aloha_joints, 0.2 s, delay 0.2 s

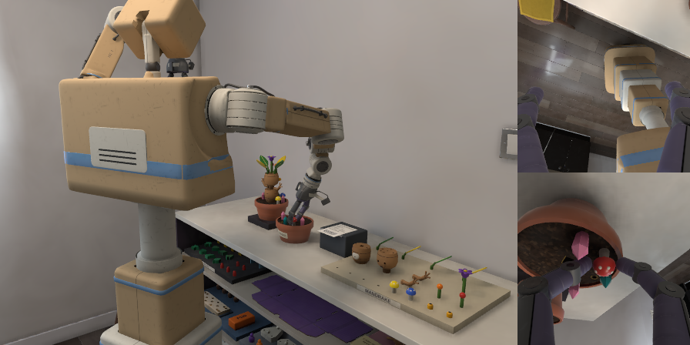R joints 80 23 -105 57 -53 20 -47, 493 -185 91, 3 40 -92, -100 9 0, 25, tips 0 -21 146, 0 21 146. L joints 152 4 -146 70 -82 71 -143, 404 244 505, 0 0 -100, 0 -100 0, 126, tips 0 75 146, 0 -74 147. Torso joints 587. Base. Camera -841 -809 565, 85 49 -20, 50 -87 -1
[2.654, 0.068, -2.546, 1.226, -1.437, 1.245, -2.487, 1.00, 0.000, 0.075, 0.146, 0.000, -0.074, 0.147, 1.403, 0.404, -1.829, 0.990, -0.929, 0.352, -0.814, 0.20, 0.000, -0.021, 0.146, 0.000, 0.021, 0.146, 0.587, 0.000, 0.000, 0.000]

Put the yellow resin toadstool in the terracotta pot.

[2.654, 0.069, -2.545, 1.226, -1.438, 1.244, -2.487, 1.00, 0.000, 0.075, 0.146, 0.000, -0.074, 0.147, 1.455, 0.449, -1.801, 1.076, -0.979, 0.339, -0.784, 0.28, 0.000, -0.025, 0.146, 0.000, 0.025, 0.147, 0.587, 0.000, 0.000, 0.000]
